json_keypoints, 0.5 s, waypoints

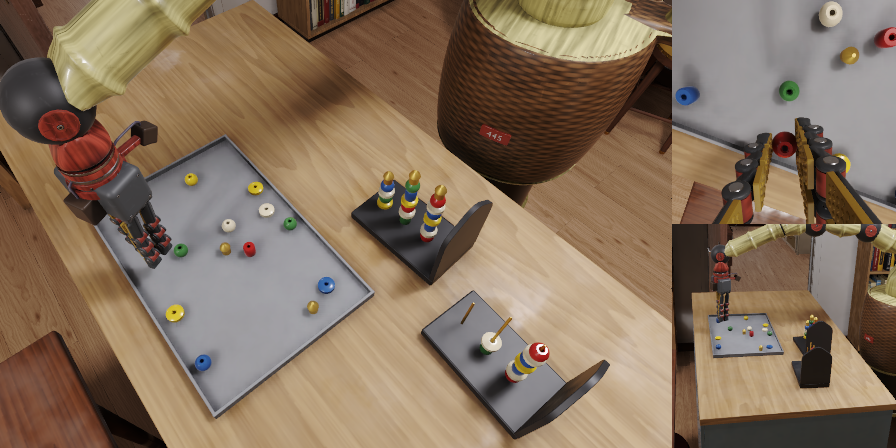R 782 -334 83, -1 0 -100, -13 99 0, 20. Base. Camera 920 93 668, -46 -31 -83, -55 84 0
{"arm": {"points": [783.2, -334.4, 203.4, 785.1, -354.5, 83.4, 779.9, -314.4, 83.4]}, "base": [0.0, 0.0, 0.000]}

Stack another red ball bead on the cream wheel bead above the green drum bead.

{"arm": {"points": [725.2, -158.0, 271.3, 734.7, -173.7, 151.2, 714.3, -141.9, 151.4]}, "base": [0.0, -0.2, 0.000]}
